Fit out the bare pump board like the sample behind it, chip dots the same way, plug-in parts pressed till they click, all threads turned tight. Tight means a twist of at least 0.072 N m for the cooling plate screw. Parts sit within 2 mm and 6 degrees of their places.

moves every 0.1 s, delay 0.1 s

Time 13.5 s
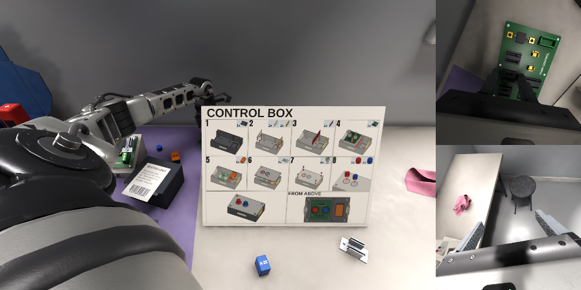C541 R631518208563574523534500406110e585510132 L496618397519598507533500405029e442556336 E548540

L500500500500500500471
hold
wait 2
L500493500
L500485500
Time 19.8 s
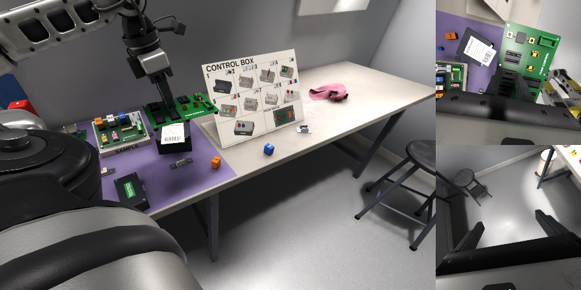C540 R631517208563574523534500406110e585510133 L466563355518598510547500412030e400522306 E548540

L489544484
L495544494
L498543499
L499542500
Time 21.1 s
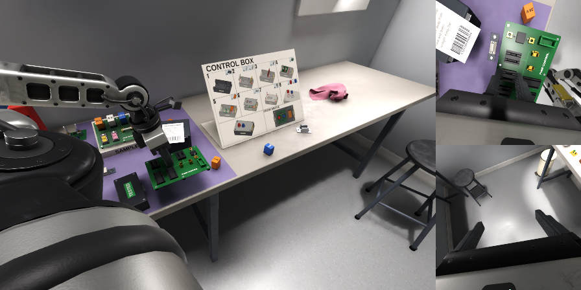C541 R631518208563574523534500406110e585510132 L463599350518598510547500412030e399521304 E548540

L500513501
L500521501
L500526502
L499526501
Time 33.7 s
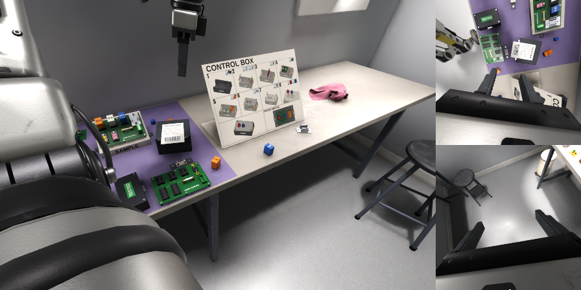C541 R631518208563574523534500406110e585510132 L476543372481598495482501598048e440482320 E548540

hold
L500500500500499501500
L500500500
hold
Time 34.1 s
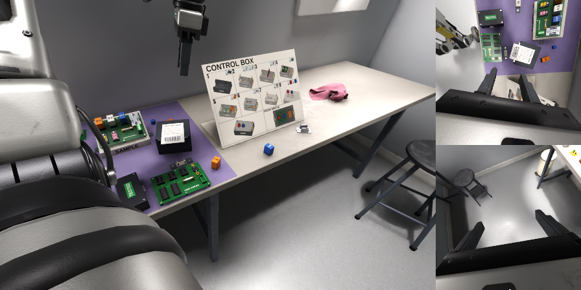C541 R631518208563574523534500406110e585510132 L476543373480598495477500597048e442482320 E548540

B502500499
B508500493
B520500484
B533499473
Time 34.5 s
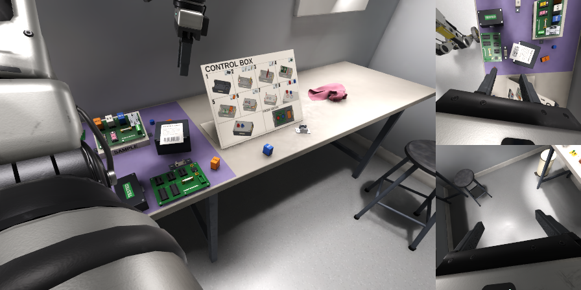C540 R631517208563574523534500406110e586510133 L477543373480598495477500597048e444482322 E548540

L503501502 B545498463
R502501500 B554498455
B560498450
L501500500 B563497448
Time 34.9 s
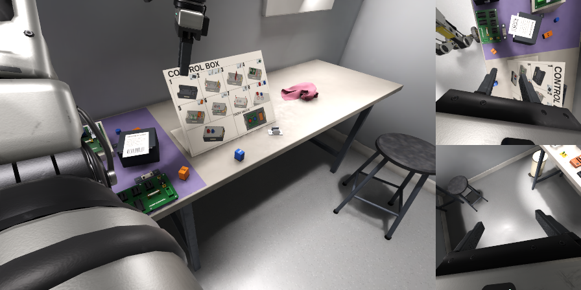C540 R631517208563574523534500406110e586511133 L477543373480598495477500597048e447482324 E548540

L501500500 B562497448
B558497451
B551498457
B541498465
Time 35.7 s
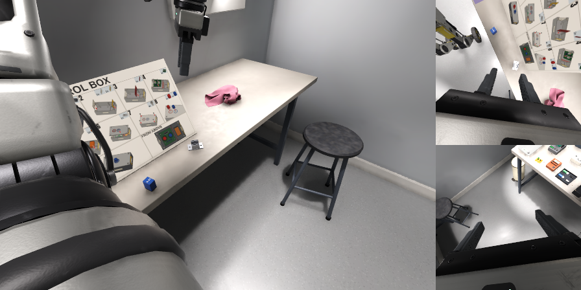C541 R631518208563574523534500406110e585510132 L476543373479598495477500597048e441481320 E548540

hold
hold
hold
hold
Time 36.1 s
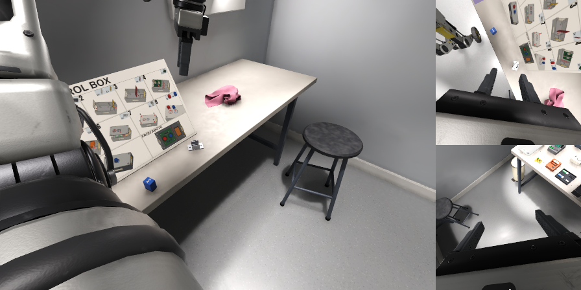C541 R631518208563574523534500406110e585510132 L476543373480598495477500597048e441482320 E548540

hold
L501504504
L502510510
L504521522501500499500
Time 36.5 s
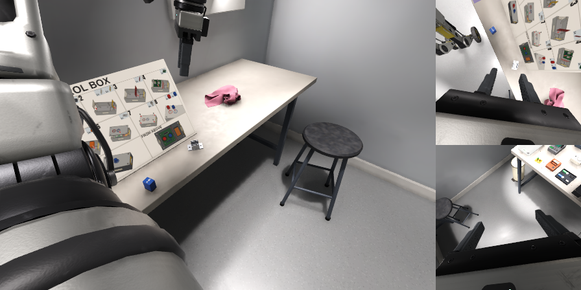C541 R631518208563574523534500406110e585510132 L477545375480598495477500597048e443483322 E548540

L507532532
L507540534
L506544529500500501500
L503544517
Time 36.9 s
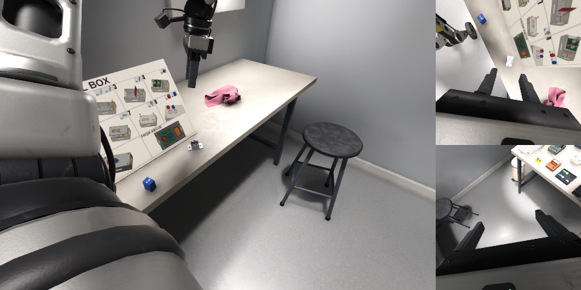C541 R631518208563574523534500406110e585510132 L479564389479598495477500597048e452491331 E548540

L502544507
L500544502
L500544500
L500544500
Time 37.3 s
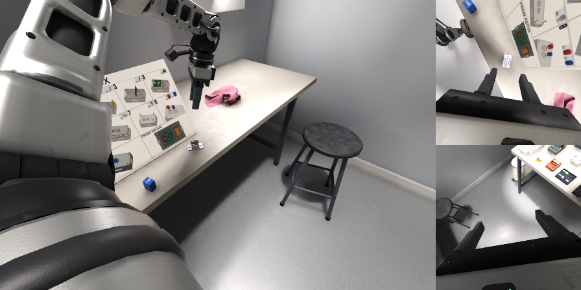C541 R631518208563574523534500406110e585510132 L480581390479598495477500597048e456499336 E548540

L500543500
L500541500
L501536500e504520508
L500525500
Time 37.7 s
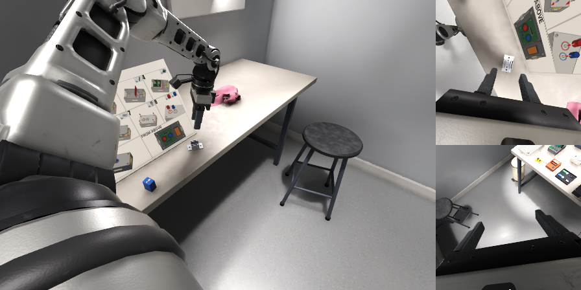C541 R631518208563574523534500406110e585510132 L480600390479598495477500597048e458508340 E548540

L500513500
L500505500
hold
hold
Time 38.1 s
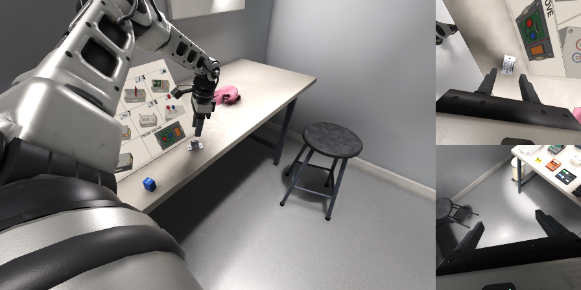C541 R631518208563574523534500406110e585510132 L480602390479598496477500597048e459510340 E548540

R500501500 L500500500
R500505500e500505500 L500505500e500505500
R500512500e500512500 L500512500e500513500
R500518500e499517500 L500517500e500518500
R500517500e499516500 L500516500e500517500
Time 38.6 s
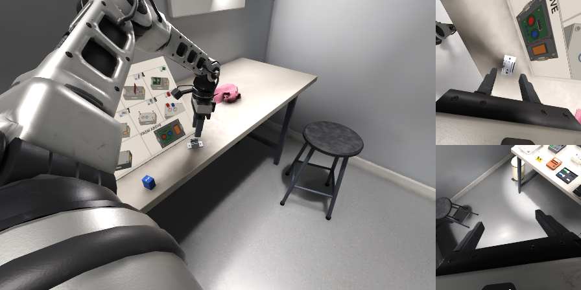C541 R631518208563574523534500406110e585511132 L480602390479598496477500597048e459510340 E548540

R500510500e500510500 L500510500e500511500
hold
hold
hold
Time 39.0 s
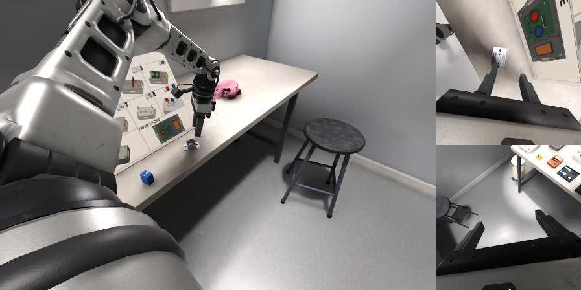C541 R631518208563574523534500406110e585510132 L480602390479598496477500597048e459510340 E548540

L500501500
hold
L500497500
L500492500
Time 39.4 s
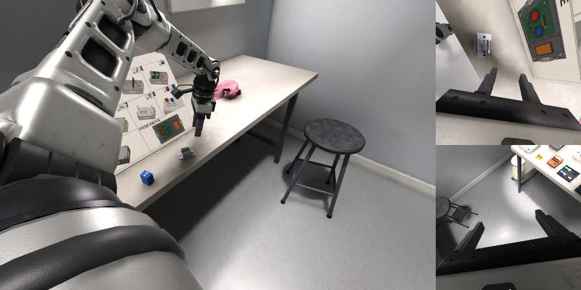C541 R631518208563574523534500406110e585510132 L480602390480598496477500597048e459509340 E548540

L499486496500499500500
L497483490499497500500
L495485481499495500500
L493493472500494500500
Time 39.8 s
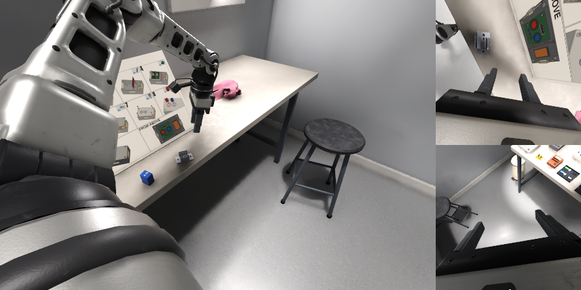C541 R631518208563574523534500406110e585510132 L478595384480598494472500596048e455504338 E548540

L494498472500494500500
L496500480499495500500
L497501490
hold
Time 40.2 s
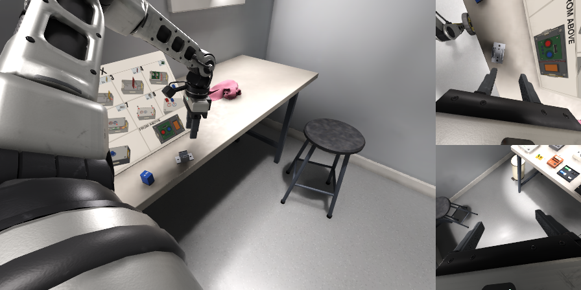C541 R631518208563574523534500406110e585510132 L477595377481598493467500594048e450499335 E548540

L500500499
hold
hold
L499500497500499500500
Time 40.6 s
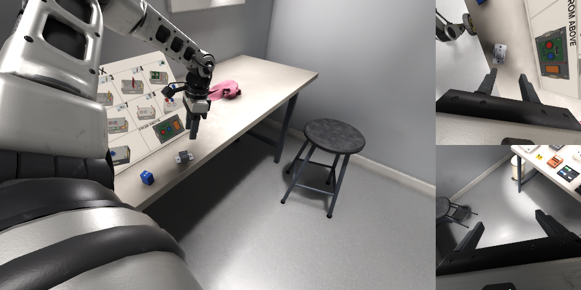C541 R631518208563574523534500406110e585510132 L477595376480598493467501594048e450499335 E548540

L497499492
L495499484500498500500
L494500478500498500500
L496500482500498500500
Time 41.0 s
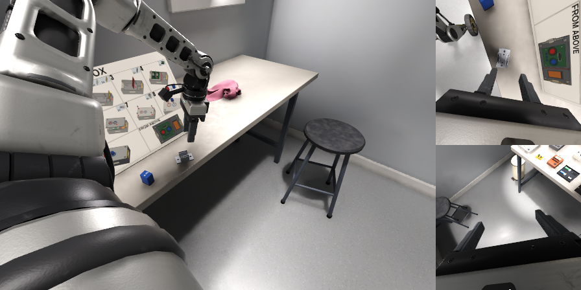C541 R631518208563574523534500406110e585510132 L474595369481598492464500593048e447496333 E548540

L497500489
hold
hold
L500500500
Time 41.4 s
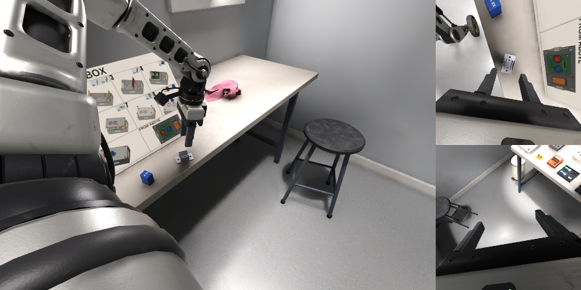C541 R631518208563574523534500406110e585510132 L474595367481598492463500593048e445495332 E548540

hold
L500501499
L498507499
L495515498
L493523498
L493526498
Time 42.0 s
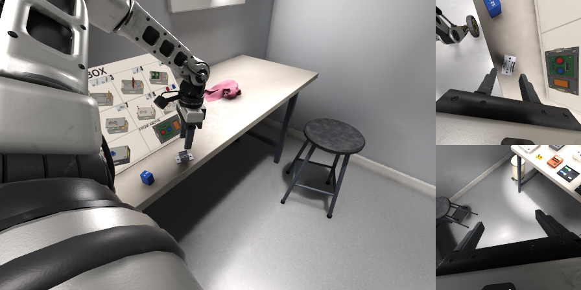C541 R631518208563574523534500406110e585510132 L473599367481598492463500593048e446498333 E548540

L495522498
L498517499
L499514500
L499512500
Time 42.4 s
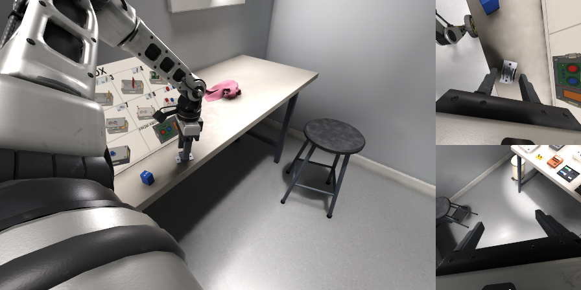C541 R631518208563574523534500406110e585510132 L471608366480598492463500593048e447502336 E548540

L500507500
hold
hold
hold
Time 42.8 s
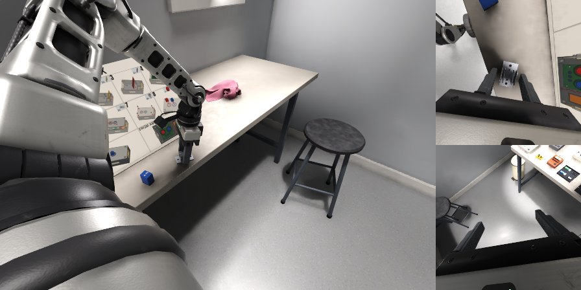C541 R631518208563574523534500406110e585510132 L471611366481598492463500593048e448503336 E548540

L500500500501500500460
L500500499501500500460
L500500499500500500469
hold
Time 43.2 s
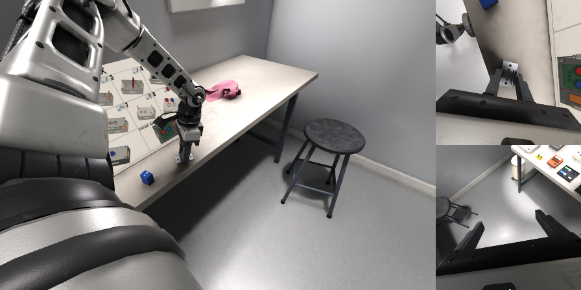C541 R631518208563574523534500406110e585510132 L471611366481598493464500593030e448503336 E548540

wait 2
R500498500 L500498500
R500491500e500492500 L500491500e496494500
R500483500e500483500 L500483500e496485500
R500477500e499477500 L500476500e498478499
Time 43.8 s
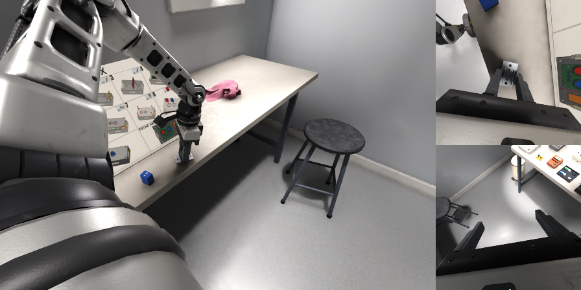C541 R631517208563574523534500406110e585510132 L471610366481598492463500593030e447503336 E548540

R500474500e498475500 L500474500e498476498
R500476500e499476500 L500476500e499478499
R500479500e500479500 L500479500e501479500
R500485500e502485500 L500485500e502482501
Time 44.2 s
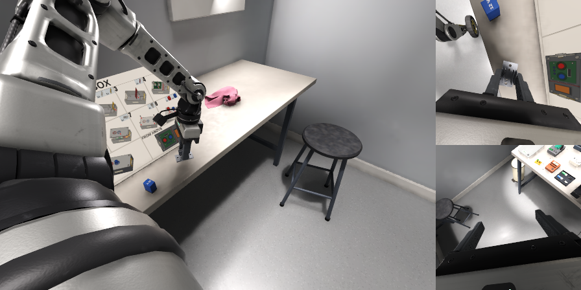C541 R631516208563574523534500406110e585507133 L471609366481598492463500593030e446501335 E548540

R500492500e503492499 L500492500e502489502
Le501497502
hold
hold
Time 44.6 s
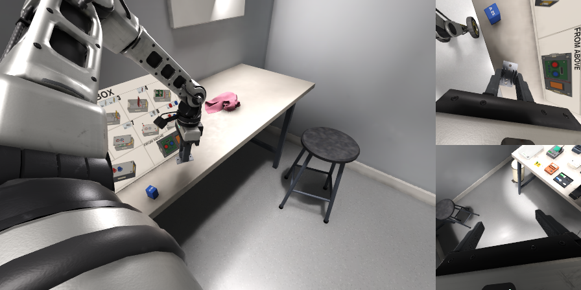C541 R631518208563574523534500406110e585510132 L471611366481598492463500593030e447503336 E548540

hold
L500495499500502499500
L500488498501506498500
L500475496502514497500
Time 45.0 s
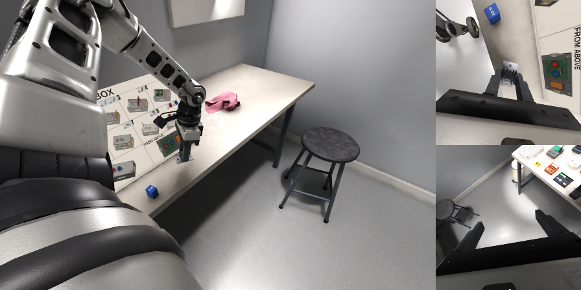C541 R631518208563574523534500406110e585510132 L471609365481598493466500594030e445502335 E548540

L501464493502523496500
L501458490503529496500
L501457489505533496500
L501463489506535497500
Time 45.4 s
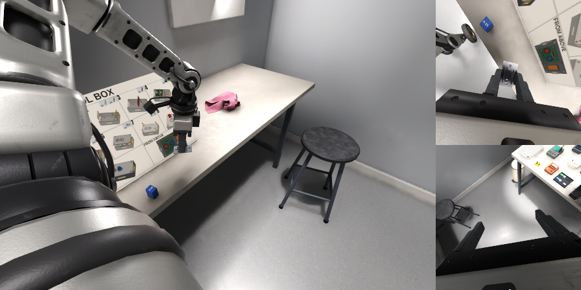C541 R631518208563574523534500406110e585510132 L471591362488599506508495600030e434490324 E548540

L501472488506535498500
R500500500 L502484489506534499500
L502496489507534500500
L501508489508534502500
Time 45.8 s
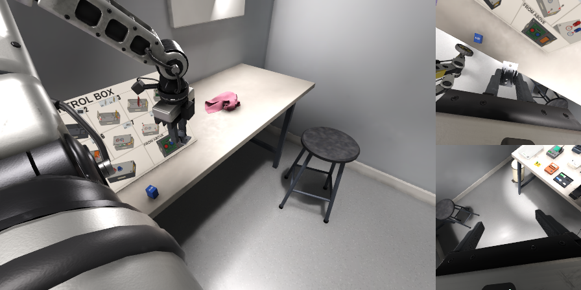C541 R631518208563574523534500406110e585510132 L472584357497598520557486581030e427485314 E548540

L501518490508531503500
L501527492507524502500
L501532494505517501500
L501525497502509501500
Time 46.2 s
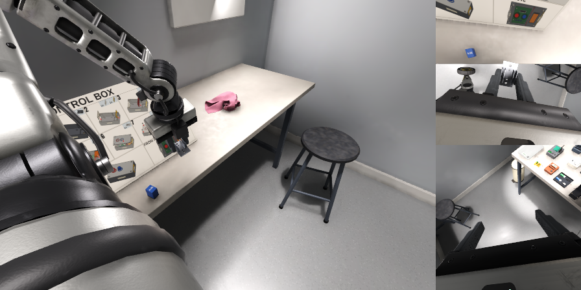C541 R631518208563574523534500406110e585510132 L472593353502596529581481555030e426488317 E548540

L501514499
L500505500501500500500
hold
L500500500500500500500
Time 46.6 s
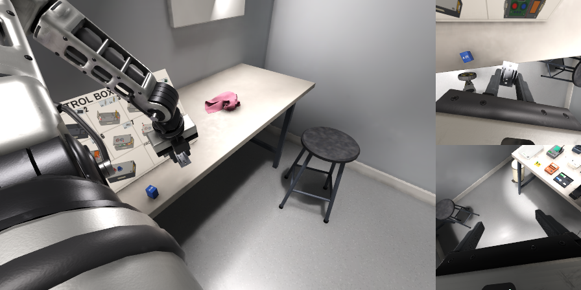C541 R631518208563574523534500406110e585510132 L472598352503595531584481550030e425492319 E548540

hold
hold
hold
Le492507499
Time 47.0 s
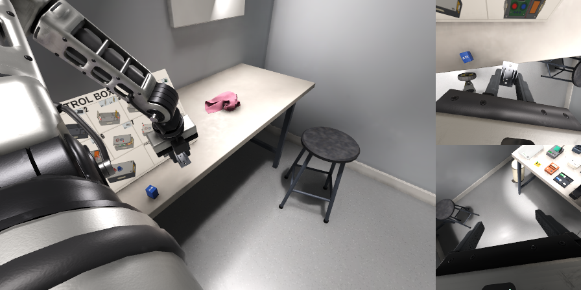C541 R631518208563574523534500406110e585510132 L472598353503595531584481550030e425492320 E548540

Le482518498
Le478522497
Le480522497
Le482522497
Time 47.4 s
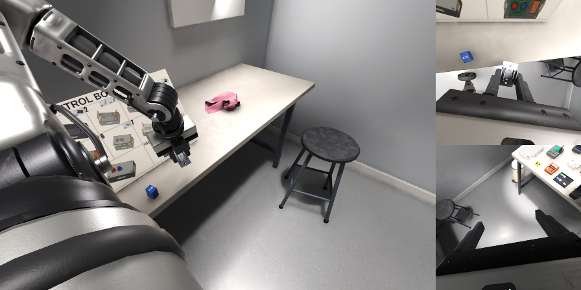C541 R631518208563574523534500406110e585510132 L472598353503595530584481550030e417500318 E548540

Le484521497
Le487520497
Le488519497
Le490518497
